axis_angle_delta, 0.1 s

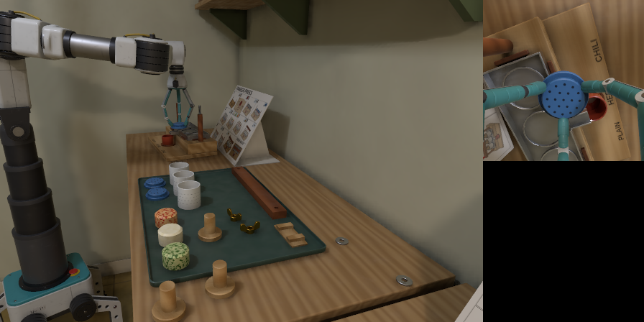R 570 -142 130, -1 0 -100, -47 89 0, 51, tips 0 -32 199, 28 16 199, -28 16 199. Base. Camera -89 -1382 426, 60 74 -32, 78 -63 1

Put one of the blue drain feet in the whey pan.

position: 4.2 5.8 0.8; rotation: 0.41 -0.91 -0.06 0.5; gripper: 3.7; thumb: 0.0 1.4 -0.3; index: -1.7 -1.2 -0.5; middle: 1.7 -1.2 -0.5
base: 0.0 0.0 0.0
